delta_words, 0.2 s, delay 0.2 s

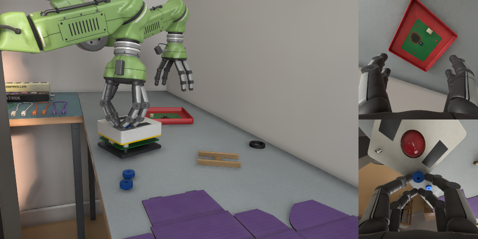R -123 178 623, -3 98 -21, 99 0 -13, 22, tips 19 -19 146, 18 19 147, -18 6 147, -18 -8 147. L -16 144 1032, 0 100 0, -70 0 72, 126, tips 18 73 147, 18 -73 147, -18 -73 147, -18 73 147. Base. Camera 270, 1 26 97, 100 -4 0

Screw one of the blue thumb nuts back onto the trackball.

R right 12 up 1 away 3 ccw 46 open 9t500494500i500505500m500509500r500491500 L right 0t500500500i500500500m500500500r500500500 B500500500
